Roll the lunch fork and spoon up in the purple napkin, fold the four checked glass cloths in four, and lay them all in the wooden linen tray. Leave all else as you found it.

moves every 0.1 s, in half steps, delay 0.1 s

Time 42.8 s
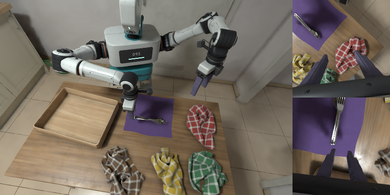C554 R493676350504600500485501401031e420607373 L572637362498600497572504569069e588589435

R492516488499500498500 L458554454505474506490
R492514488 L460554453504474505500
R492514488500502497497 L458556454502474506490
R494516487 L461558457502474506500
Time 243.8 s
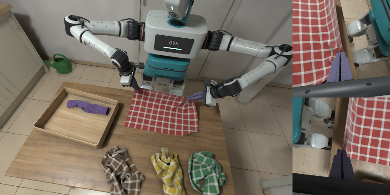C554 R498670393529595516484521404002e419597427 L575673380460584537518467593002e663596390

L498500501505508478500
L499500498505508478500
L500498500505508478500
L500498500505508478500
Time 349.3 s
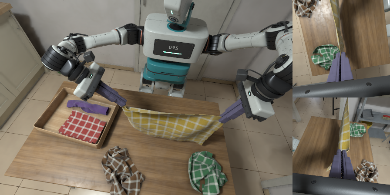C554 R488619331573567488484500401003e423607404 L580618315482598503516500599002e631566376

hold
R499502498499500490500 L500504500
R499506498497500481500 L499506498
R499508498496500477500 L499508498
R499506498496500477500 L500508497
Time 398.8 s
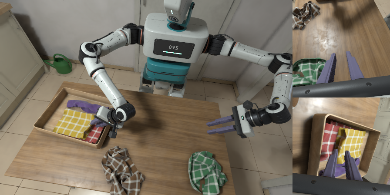C554 R447674335436576513425435511024e446601383 L585659327434575511517500599030e667604384

R546474474502484477500 L464496528502500524500
R548480473503484476503 L466496529505500525500
R552486469502482475500 L466496529505500525500
R553494463501482473503 L466494529504500523503
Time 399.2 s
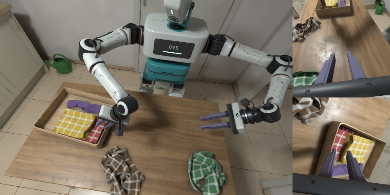C554 R457670329448585508415448501030e447599383 L578658333423563513517500599035e670607386

R554498462504482473500 L468494530504500523500
R555500463504482473503 L468494527505500525500
R555500463502482472500 L468496527505500525500
R554504462502482472503 L468496530504500523504
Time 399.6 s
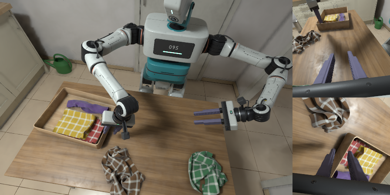C554 R471669320469595504406469486036e451600380 L569657340412546515516500599038e672613390

R553508463502482472500 L468494530504500523500
R551512464502480475500 L468494527505500525500
R545522464499480477500 L468494527505500525500
R543528464497482479505 L471494527502500524503e499512498
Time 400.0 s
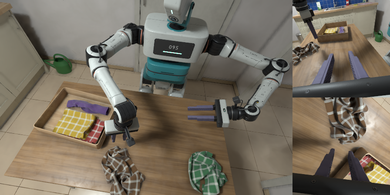C554 R482672312487599502405489471039e456604377 L562655346406529516516500599042e673618391

R540536463499482480500 L469494529504500523500e497512497
R538538468497482481500 L472492526505500522500e497524500
R521524482497488490500 L483496517503500513500e498520501
R505506493 Le499502498
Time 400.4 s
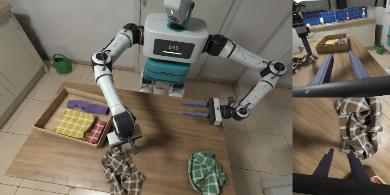C554 R489679306500600501408500460044e460609375 L557654351402514516516499599045e673621391

L498500501498500501500
hold
hold
R501510502500500500503
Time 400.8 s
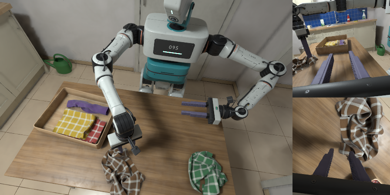C554 R489679306500600500408500460044e460609375 L556654351402514516516500599045e673621391

R504520502500500500504
R504526502
R504524502
R501524502
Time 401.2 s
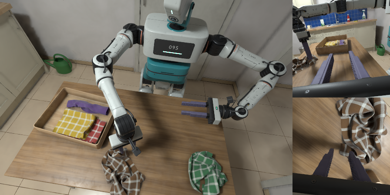C554 R490684306499600500408500460048e460612375 L556654351402514516516500599045e673621391

R500524500
R500524500
R500522500
R495522497
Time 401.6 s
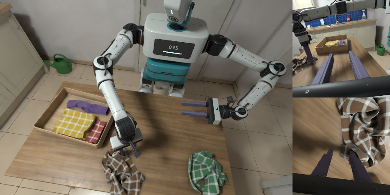C554 R490689306500600500408500460048e461614375 L556654351402514516516500599045e673621391

R490520495
R488518495
R488518495
R492520494
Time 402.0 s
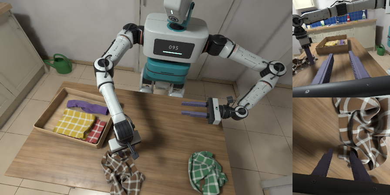C554 R488693305500600500408500460048e461616374 L556654351402514516516500599045e673621391

R496522495
R499514498
hold
hold
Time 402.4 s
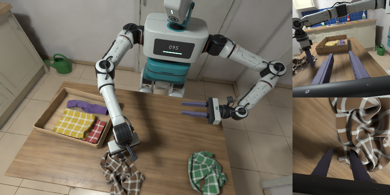C554 R487696304499600500408499460048e462618374 L556654351402514516516500599045e673621391

hold
R498504501
R498506501
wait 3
R500506500502500499495
hold
hold
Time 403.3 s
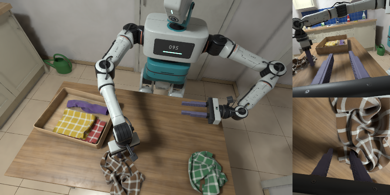C554 R487696304499600500408499460048e462618374 L556654351402514516516500599045e673621391

hold
R501506502500500497496
hold
R503506503502500499495
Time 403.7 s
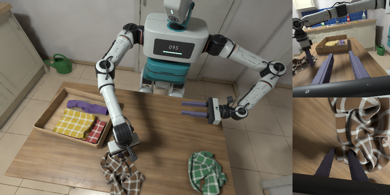C554 R487696304499600500408499460039e462618374 L556654351402514516516500599045e673621391

hold
R503506503502500499495
hold
R501506502500500497495
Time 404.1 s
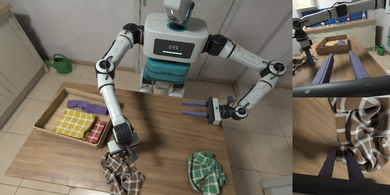C554 R487696304499600500408499460030e462618374 L556654351402514516516500599045e673621391

hold
R503506503502500499495
hold
R501506502502500499495
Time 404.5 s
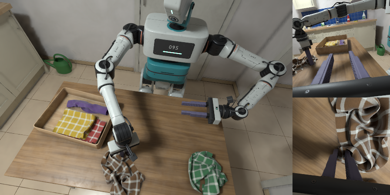C554 R487696304499600500408499460021e462618374 L556654351402514516516500599045e673621391

hold
R503508503500500497495
hold
R503508503502500499497
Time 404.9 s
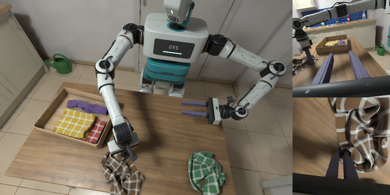C554 R487696304499600499408499460012e461618374 L556654351402514516516500599045e673621391

hold
hold
hold
R503506500502500499497
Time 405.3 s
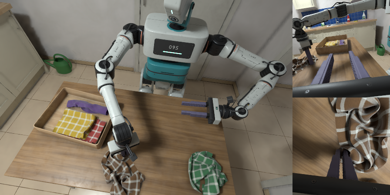C554 R487696304499600500408499460008e462618374 L556654351402514516516500599045e673621391

hold
R501506502502500499497
hold
hold
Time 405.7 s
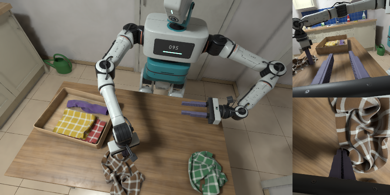C554 R487696304499600500408499460003e462618374 L556654351402514516516500599045e673621391

R508478506499496496500
R515450511499492493500
R515436511499490493500
R516436513500490494500
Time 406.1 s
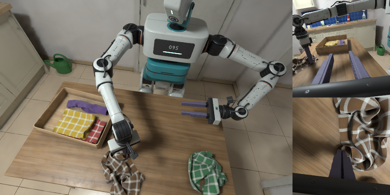C554 R489689306502600499410502456003e458614376 L556654351402514516516500599045e673621391

R516436513500490494500
R513436512500490494500
R513438515499490493500
R514440517499490493500
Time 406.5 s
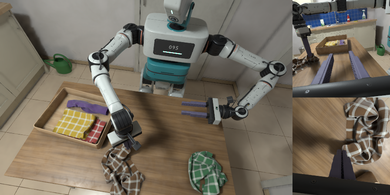C554 R492676308506600499413505450003e456609377 L556654351402514516516500599045e673621391

R513438518496488493500
R514438520495486491500
R513440521494486492500
R513440521494486492500
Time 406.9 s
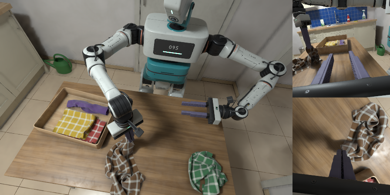C554 R495661313513599496419508441003e449603381 L556654351402514516516500599045e673621391

R514440522492484491500
R511440522492484491500
R511442525494484492500
R512440524495486491500
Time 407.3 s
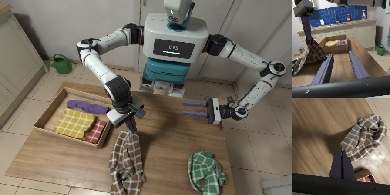C554 R497647318520598492427509432003e444598385 L556654351402514516516500599045e673621391

R512440524494486490500
R511440525492484491500
R511440525492484491500
R512440524492484491500
